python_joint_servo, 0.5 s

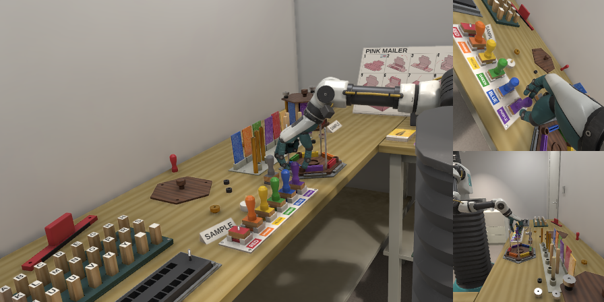R joints 3 39 93 48 -60 -16, 456 -426 85, -1 -1 -100, 96 27 -1, 32, tips 15 23 124, 24 70 125, 6 70 125, -10 40 66, -21 39 60. Torso joints 451. Base. Camera 146 743 546, 38 -87 -32, -92 -37 -10
arm.servo_j([0.052, 0.686, 1.619, 0.838, -1.039, -0.280])
arm.gripper.move(0.032)
arm.move_thumb(0.015, 0.023, 0.124)
arm.move_index(0.024, 0.070, 0.125)
arm.move_middle(0.006, 0.070, 0.125)
arm.move_ring(-0.010, 0.040, 0.066)
arm.move_little(-0.021, 0.039, 0.060)
torso.move(0.451)
base.move(0.000, 0.000, 0.000)

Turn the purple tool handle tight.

arm.servo_j([0.428, 0.657, 1.161, 1.215, -1.538, -1.376])
arm.move_thumb(0.015, 0.022, 0.124)
arm.move_little(-0.021, 0.040, 0.059)
